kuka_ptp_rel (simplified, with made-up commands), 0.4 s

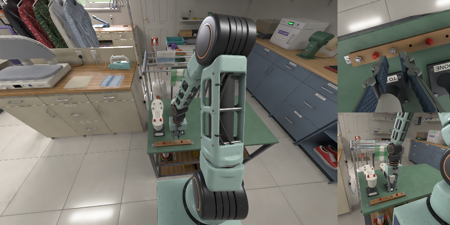R joints 4 34 12 130 -20 18 24, 386 40 100, 0 1 -100, 0 100 1, 24. Torso joints 427. Base. Camera -2 128 782, 67 -6 -74, -9 -100 0

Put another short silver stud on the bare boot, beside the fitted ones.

PTP_REL {A1 -3.29, A2 6.16, A3 -3.87, A4 -1.10, A5 -1.60, A6 -5.50, A7 1.57}
